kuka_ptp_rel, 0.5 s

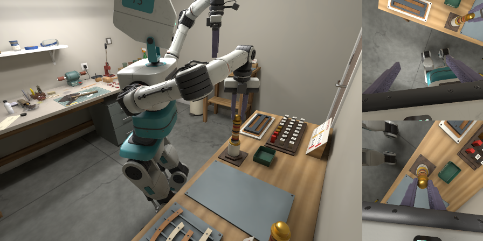R joints 115 26 -97 92 -68 93 -27, 455 -97 216, 0 0 -100, 100 4 0, 27. L joints 160 29 -117 87 148 -107 52, 336 160 439, 0 0 -100, 0 -100 0, 128. Torso joints 336. Base. Camera 389 -832 604, -22 85 -49, 97 22 -5

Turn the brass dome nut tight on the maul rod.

R: PTP_REL {A1 4.75, A2 -0.99, A3 -6.49, A4 -0.15, A5 4.31, A6 -3.99, A7 55.90}
R: GRIP(0.5)
